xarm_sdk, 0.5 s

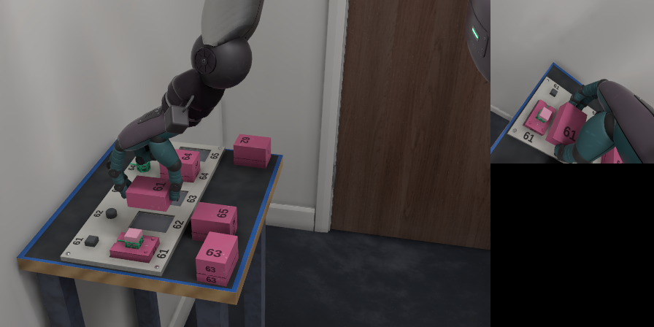R 567 123 96, 1 0 -100, 100 1 1, 56, tips 15 8 124, 23 79 126, 7 79 125, -10 43 56, -22 42 51. Base. Camera 260 761 572, 21 -82 -53, -97 -24 -1
arm.set_servo_cartesian([567.4, 123.0, 95.7, 179.7, 0.1, 90.5])
arm.set_gripper_position(494)
arm.move_thumb(14.7, 8.2, 124.4)
arm.move_index(23.4, 78.9, 125.5)
arm.move_middle(6.5, 79.0, 125.2)
arm.move_ring(-9.9, 43.0, 55.8)
arm.move_little(-21.8, 41.8, 50.7)
base.move(0.0, 0.0, 0.0)

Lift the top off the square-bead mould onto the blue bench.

arm.set_servo_cartesian([488.8, 29.5, 64.8, 179.8, 0.0, 90.5])
arm.set_gripper_position(364)
arm.move_thumb(15.0, 19.1, 123.8)
arm.move_index(22.8, 73.4, 125.1)
arm.move_middle(6.5, 73.3, 124.2)
arm.move_ring(-10.1, 43.3, 55.7)
arm.move_little(-21.1, 40.9, 51.4)
